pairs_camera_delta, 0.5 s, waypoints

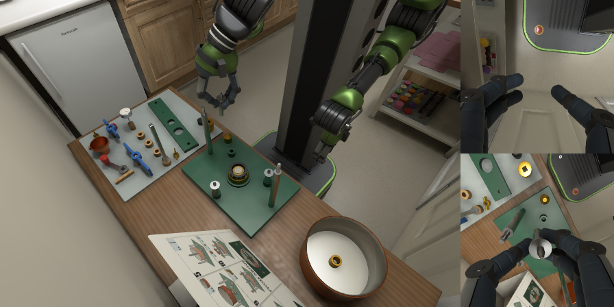R -25 -128 615, 3 60 80, 95 -27 16, 3, tips 0 -11 144, 12 11 146, -12 7 145. L 327 0 860, 4 60 80, 72 -57 40, 34, tips 0 26 146, 12 -25 147, -12 -25 147. Base. Camera 1429, -4 -60 -80

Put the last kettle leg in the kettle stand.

R: position x=+23 y=+82 z=+82 rotation rx=-0.2 ry=+0.3 rz=-0.2 grip=-3 thumb thumb_x=+0 thumb_y=+10 thumb_z=-4 index index_x=+0 index_y=-12 index_z=-5 middle middle_x=+0 middle_y=-7 middle_z=-3 | L: position x=+0 y=-1 z=+0 rotation rx=+0.0 ry=-0.2 rz=+0.1 grip=+1 thumb thumb_x=+0 thumb_y=+0 thumb_z=+0 index index_x=+0 index_y=+0 index_z=+0 middle middle_x=+0 middle_y=+0 middle_z=+0 | base forward=+0 left=+0 turn_left=+0.0
